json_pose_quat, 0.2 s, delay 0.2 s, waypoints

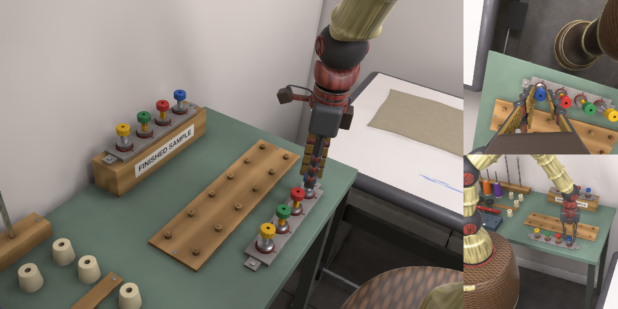R 368 -329 66, 0 0 -100, -36 93 0, 26. Camera 147 349 623, 42 -68 -60, -82 -57 7
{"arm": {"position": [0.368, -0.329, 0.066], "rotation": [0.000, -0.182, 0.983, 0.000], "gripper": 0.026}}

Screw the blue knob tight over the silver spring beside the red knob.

{"arm": {"rotation": [-0.001, -0.129, 0.992, 0.002], "gripper": 0.016}}
